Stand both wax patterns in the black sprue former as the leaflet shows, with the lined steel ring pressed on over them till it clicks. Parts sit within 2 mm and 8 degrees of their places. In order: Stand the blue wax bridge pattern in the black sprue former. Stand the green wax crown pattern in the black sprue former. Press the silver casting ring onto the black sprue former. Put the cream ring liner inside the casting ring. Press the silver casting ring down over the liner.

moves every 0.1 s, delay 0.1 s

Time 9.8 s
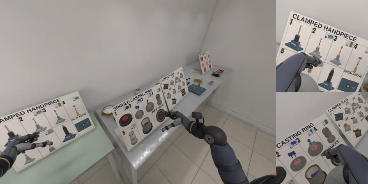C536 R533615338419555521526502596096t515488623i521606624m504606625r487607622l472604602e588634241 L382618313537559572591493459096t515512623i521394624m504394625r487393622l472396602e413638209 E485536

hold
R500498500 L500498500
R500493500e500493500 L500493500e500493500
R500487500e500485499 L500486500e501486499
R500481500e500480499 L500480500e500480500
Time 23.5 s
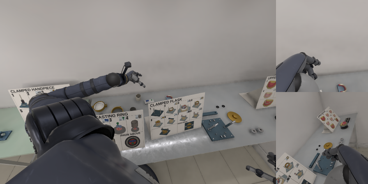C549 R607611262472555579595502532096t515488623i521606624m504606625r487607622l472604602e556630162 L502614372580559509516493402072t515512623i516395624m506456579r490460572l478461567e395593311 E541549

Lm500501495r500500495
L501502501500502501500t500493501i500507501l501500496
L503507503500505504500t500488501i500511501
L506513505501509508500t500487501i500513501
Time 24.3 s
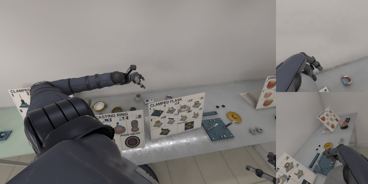C549 R607611262472555579595502532096t515488623i521606624m504606625r487607622l472604602e556630161 L506624375570571497498498400039t515491624i516417625m506457574r490460567l479461559e396584320 E541549

L508525508507513511500t500498500i500503500r500499499
L509525507507513511500t500494499i500506499m500500498r500500498l500500498
L509525507508513510500t500498500i500502500m500499500r500500499l500501500
L509525507508513510500t500497500m500500501l500500501
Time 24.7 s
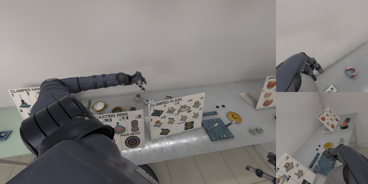C549 R607611262472555579595502532096t515488623i521606624m504606625r487607622l472604602e556630162 L509637379554584493475508403025t515482624i516426625m506457573r490460565l479461558e404587327 E541549

L508524506508513510500i500501500m500500501l500500501
L507522506508514510500t500494499i500507499m500500499r500499499l500500499
L506522505508514510500t500499500i500501500m500499500r500500501l501500500
L507522505508513510500t500495500i500504500m500500499r500500499l500500499
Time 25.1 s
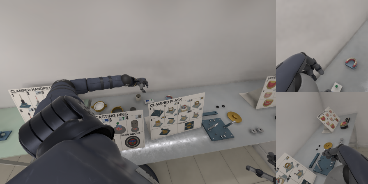C549 R607611262472555579595502532096t515488623i521606624m504606625r487607622l472604602e556630162 L512647382539592493454513412020t515478624i516430625m506456573r490460565l479461559e410591330 E541549

L507521505508513510500t500502501i500497501m500500501r500500501l500500501
L507520504508514509500i499497500
L506520504508514509500
L505520503508513510500t500501500
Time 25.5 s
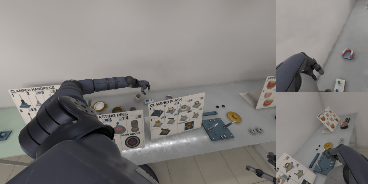C549 R607611262472555579595502532096t515488623i521606624m504606625r487607622l472604602e556630162 L514657384525597498435515426023t515480625i515426625m506457574r490460566l479461560e416594333 E541549

L505519503508513510500
L505519503509514509500
L505518503509514509500
L505518502509513509500
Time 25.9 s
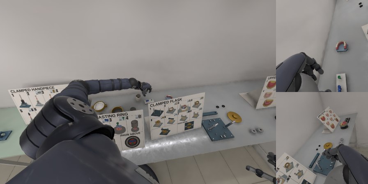C549 R607611262472555579595502532096t515488623i521606624m504606625r487607622l472604602e556630162 L516665386512599505421513440024t515480625i515426625m506457574r490460566l479461560e421595335 E541549

L505518502510513509500
L504519501510513509500
L503519501510513509500
L504519501510512508500
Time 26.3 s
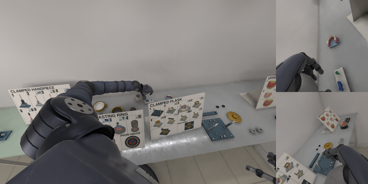C549 R607611262472555579595502532096t515488623i521606624m504606625r487607622l472604602e556630162 L517674387499598520408507462024t515480625i515426625m506457574r490460566l479461560e428599337 E541549

L503518501509511507500
L502518501508510506500
L502519501506507504500
L501516500504504502500
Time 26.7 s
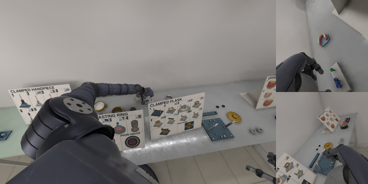C549 R607611262472555579595502532096t515488623i521606624m504606625r487607622l472604602e556630162 L518682388495595532403503476024t515480625i515426625m506457574r490460566l479461560e433602337 E541549

L500508499502502501500
hold
hold
hold
hold
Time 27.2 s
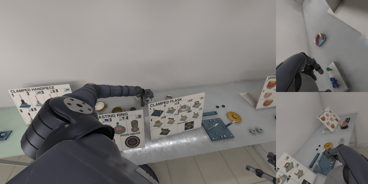C549 R607611262472555579595502532096t515488623i521606624m504606625r487607622l472604602e556630162 L518684388494594534403502478024t515480625i515426625m506457574r490460566l479461560e434603336 E541549

L499507501
L499513501
L500515501
L500513500
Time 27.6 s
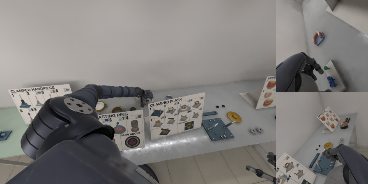C549 R607611262472555579595502532096t515488623i521606624m504606625r487607622l472604602e556630162 L518688388494594534403502478024t515480625i515426625m506457574r490460566l479461560e436604336 E541549

L500510500
L500507500
hold
L500501500
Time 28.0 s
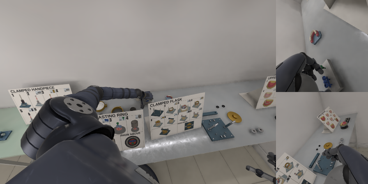C549 R607611262472555579595502532096t515488623i521606624m504606625r487607622l472604602e556630162 L518691389494594534403502478024t515480625i515426625m506457574r490460566l479461560e437606335 E541549

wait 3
Lt500494500i500504501
hold
Lt500494500i500505500
Lt500495500i500507500
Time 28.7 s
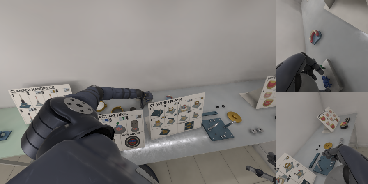C549 R607611262472555579595502532096t515488623i521606624m504606625r487607622l472604602e556630162 L518692389494594534403502478019t515476625i515428626m506457574r490460566l479461560e437606335 E541549

Lt500495500i500507500
Lt500495500i500506500
Lt500497499i500505499
Lt500493497i501509497m500500498r500500498l500500498
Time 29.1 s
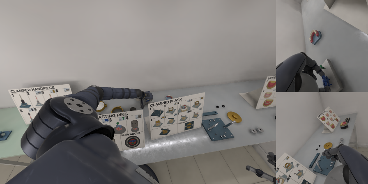C549 R607611262472555579595502532096t515488623i521606624m504606625r487607622l472604602e556630162 L518692389494594534403502478013t515472625i515433626m506457574r490460566l479461560e437606335 E541549

Lt501488496i502513496m500500497r500500497l501500497
Lm500500497
Lm500500497r500500497l501499497
Lt501488497m500500497r500500497
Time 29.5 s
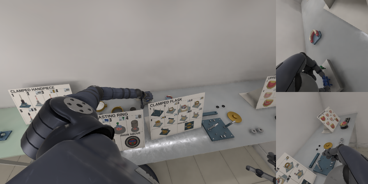C549 R607611262472555579595502532096t515488623i521606624m504606625r487607622l472604602e556630162 L518692389494594534403502478012t515472624i515434625m506456571r490460564l479461557e437606335 E541549

Lm500500497r500500497l500500498
Lm500500497r500500497l500500498
hold
L499500500500500498500m500500497r500499497l500499498
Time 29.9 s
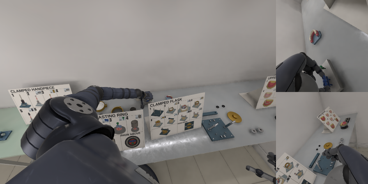C549 R607611262472555579595502532096t515488623i521606624m504606625r487607622l472604602e556630162 L518692389494594534403502478012t515472624i515434625m506456567r490460560l479460554e437606335 E541549

L497499500500500493500
L496497500499500492500m500500497l500499498
L497494500m500499498r499499499
L499491501
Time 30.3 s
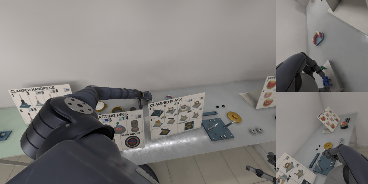C549 R607611262472555579595502532096t515488623i521606624m504606625r487607622l472604602e556630162 L517691389502594533403510478012t515472624i515434625m506456564r491459557l479459552e435605335 E541549

L500489499
L501489499m500499499r500499499l500499499
L500493500
hold
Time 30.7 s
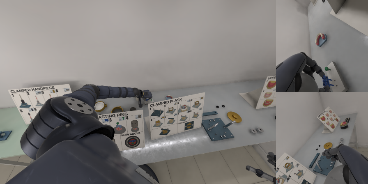C549 R607611262472555579595502532096t515488623i521606624m504606625r487607622l472604602e556630162 L517687388502594533403510478012t515472624i515434625m506455563r490458556l478458551e433603335 E541549

L500499500500500499500
hold
hold
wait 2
L492491493503503499500
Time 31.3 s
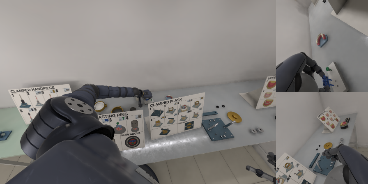C549 R607611262472555579595502532096t515488623i521606624m504606625r487607622l472604602e556630162 L517686389503594533403511478012t515472624i515434625m506455562r490458556l478458551e432603335 E541549

L482483486505506498500
L471482479506510497500
L464485475506514496500
L461488474506517496500
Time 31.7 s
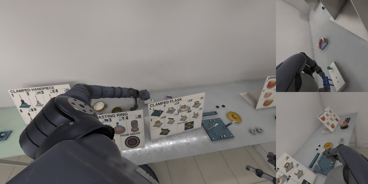C549 R607611262472555579595502532096t515488623i521606624m504606625r487607622l472604602e556630162 L509680382510591540402515490012t515472624i515434625m506454562r490458556l478458551e417595332 E541549

L461491475505518496500
L463494478504518496500
L463495479503518496500
L464496480502519497500
